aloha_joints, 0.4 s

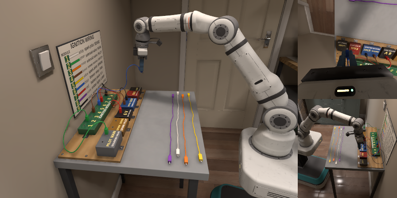R joints 9 34 60 -3 78 -36, 711 -111 1030, 13 -7 -99, -46 88 -12, 11. Torso joints 364. Base. Camera 279 785 1350, 36 -81 -46, -92 -39 -4
[0.151, 0.601, 1.049, -0.055, 1.354, -0.627, 0.10, 0.364, 0.000, 0.000, 0.000]

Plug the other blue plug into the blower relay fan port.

[0.153, 0.545, 1.275, 0.271, 0.846, -0.579, 0.00, 0.364, 0.000, 0.000, 0.000]
